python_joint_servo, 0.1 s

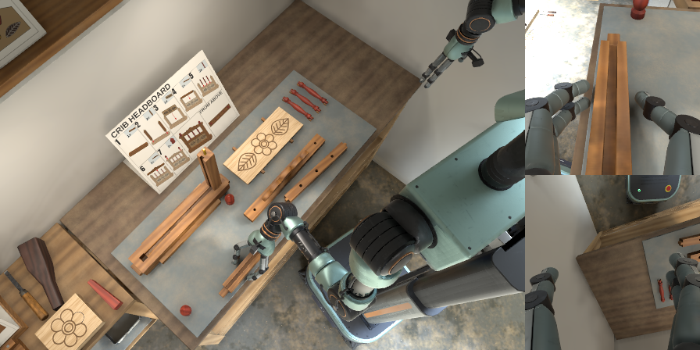R joints -21 130 129 109 -49 -51, 381 -351 337, 0 0 -100, 0 100 0, 126, tips 0 -75 146, 12 74 147, -12 74 147. L joints -16 8 94 -41 -95 -161, 269 460 37, -21 76 -62, 97 26 0, 53, tips 0 36 145, 12 -34 146, -12 -34 147. Torso joints 881. Base. Camera 59 531 1415, 30 -20 -93, -56 -83 0
right.servo_j([-0.367, 2.261, 2.245, 1.895, -0.861, -0.886])
right.gripper.move(0.126)
right.move_thumb(0.000, -0.075, 0.146)
right.move_index(0.012, 0.074, 0.147)
right.move_middle(-0.012, 0.074, 0.147)
left.servo_j([-0.273, 0.138, 1.638, -0.724, -1.652, -2.811])
left.gripper.move(0.053)
left.move_thumb(0.000, 0.036, 0.145)
left.move_index(0.012, -0.034, 0.146)
left.move_middle(-0.012, -0.034, 0.147)
torso.move(0.881)
base.move(0.000, 0.000, 0.000)

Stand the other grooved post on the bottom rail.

left.servo_j([-0.273, 0.141, 1.636, -0.720, -1.649, -2.809])
left.gripper.move(0.052)
left.move_thumb(0.000, 0.034, 0.145)
left.move_index(0.012, -0.033, 0.146)
left.move_middle(-0.012, -0.033, 0.147)
